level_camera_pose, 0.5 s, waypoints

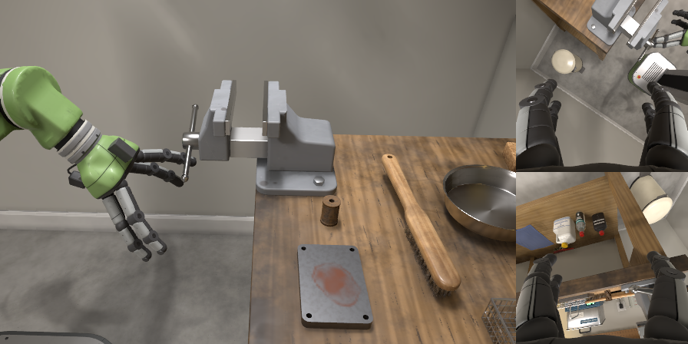R -134 442 507, 67 74 -2, 20 -16 97, 126, tips 18 -74 147, 18 74 146, -18 94 135, -18 -74 147. L -41 159 826, 12 98 -18, -83 1 -55, 126, tips 18 74 147, 18 -74 147, -18 -74 147, -18 74 147. Camera 1330, 1 59 81, 100 -1 0
R467611377567574498520484597126t500500500i500500500m500500500r500500500 L490540457512598482417501445126t500500500i500500500m500500500r500500500

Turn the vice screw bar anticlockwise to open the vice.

R466589390567574498524480595126i500501500m500467515 L491540455512598483417501445126
